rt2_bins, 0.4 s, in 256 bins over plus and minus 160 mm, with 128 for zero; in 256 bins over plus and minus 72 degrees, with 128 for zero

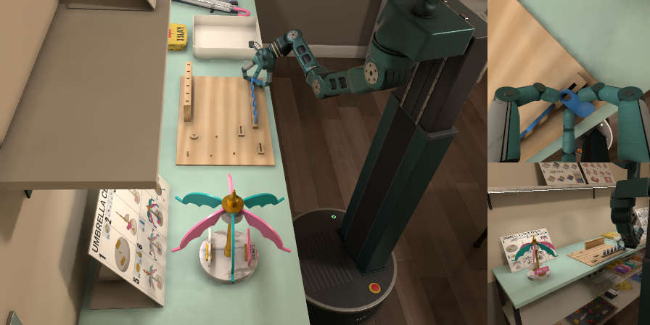R 257 -537 21, 35 -9 -93, -93 4 -36, 31, tips 0 -23 135, 21 12 136, -21 12 136. Base. Camera 881 903 1183, -27 -64 -72, -94 32 7

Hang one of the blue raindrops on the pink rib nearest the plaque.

0 128 128 132 128 128 128 229 128 128 128 128 128 128 128 128 128 128 128 128
